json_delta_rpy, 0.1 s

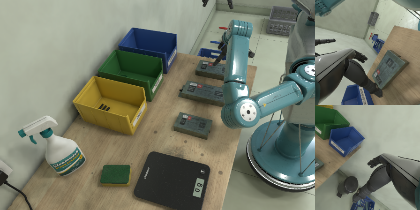R 521 -44 1121, 0 0 -100, 100 0 0, 96, tips 15 -12 123, 21 106 124, 4 106 125. L 458 152 1008, 45 6 -89, 0 100 7, 96, tips 15 12 123, 21 -106 124, 4 -106 125. Camera 303 1004 1697, 33 -57 -76, -92 -39 -10

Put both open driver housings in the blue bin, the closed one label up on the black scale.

{"left": {"position": {"x": -0.5, "y": -0.6, "z": -7.5}, "thumb": {"thumb_x": 0.0, "thumb_y": -1.0, "thumb_z": 0.5}, "index": {"index_x": 0.0, "index_y": 1.0, "index_z": 0.5}, "middle": {"middle_x": 0.0, "middle_y": 1.0, "middle_z": 0.0}}}
